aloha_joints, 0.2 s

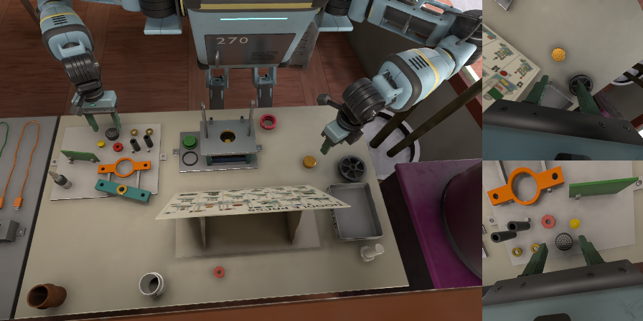R joints 125 118 -120 139 -115 67 -155, 273 -459 58, 26 1 -97, 1 -100 -1, 60. L joints 125 52 -104 122 93 -82 -81, 420 220 143, 0 0 -100, -50 87 0, 54. Torso joints 430. Base. Camera 808 -98 866, -44 6 -90, 7 100 4
[2.179, 0.902, -1.809, 2.125, 1.627, -1.431, -1.412, 0.49, 2.188, 2.051, -2.090, 2.424, -1.999, 1.173, -2.701, 0.55, 0.430, 0.000, 0.000, 0.000]

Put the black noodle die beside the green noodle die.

[2.179, 0.902, -1.809, 2.125, 1.627, -1.431, -1.413, 0.49, 2.184, 2.046, -2.103, 2.418, -2.010, 1.159, -2.698, 0.55, 0.430, 0.000, 0.000, 0.000]
